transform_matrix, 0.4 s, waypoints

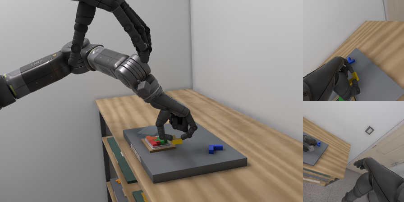R 508 -238 339, 0 0 -100, 100 0 0, 96, tips 15 -12 123, 21 106 124, 4 106 125, -13 107 122, -28 104 102. L 645 55 69, 0 -1 -100, -100 -6 0, 12, tips 18 -28 107, 17 -64 109, 6 -45 62, -10 -43 56, -22 -42 51. Camera 562 -812 401, 2 97 -24, 100 -4 -6
right matrix: 0.000 1.000 -0.003 0.508 1.000 0.000 0.000 -0.238 0.000 -0.003 -1.000 0.339; gripper: 0.096; thumb: 0.015 -0.012 0.123; index: 0.021 0.106 0.124; middle: 0.004 0.106 0.125; ring: -0.013 0.107 0.122; little: -0.028 0.104 0.102
left matrix: 0.063 -0.998 0.002 0.645 -0.998 -0.063 -0.011 0.055 0.011 -0.001 -1.000 0.069; gripper: 0.012; thumb: 0.018 -0.028 0.107; index: 0.017 -0.064 0.109; middle: 0.006 -0.045 0.062; ring: -0.010 -0.043 0.056; little: -0.022 -0.042 0.051

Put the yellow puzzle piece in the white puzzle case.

right matrix: 0.000 1.000 -0.002 0.509 1.000 0.000 0.000 -0.238 0.000 -0.002 -1.000 0.339
left matrix: 0.806 -0.592 0.012 0.632 -0.592 -0.806 -0.010 0.091 0.015 0.001 -1.000 0.069; gripper: 0.000; thumb: 0.018 -0.036 0.104; index: 0.019 -0.054 0.104; middle: 0.006 -0.044 0.063; little: -0.021 -0.042 0.051
